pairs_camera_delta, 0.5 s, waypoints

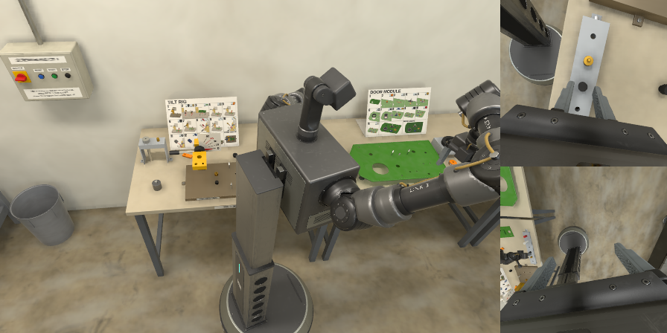R 621 24 968, -3 70 71, 39 67 -64, 110. L 208 84 1714, -37 68 64, -11 -71 69, 35. Base. Camera 1341, 3 -70 -71

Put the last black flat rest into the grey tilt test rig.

R: position x=-1 y=+0 z=+0 | L: position x=-2 y=+21 z=+21 rotation rx=+0.0 ry=+0.4 rz=-0.4 | base forward=+0 left=+0 turn_left=+0.0
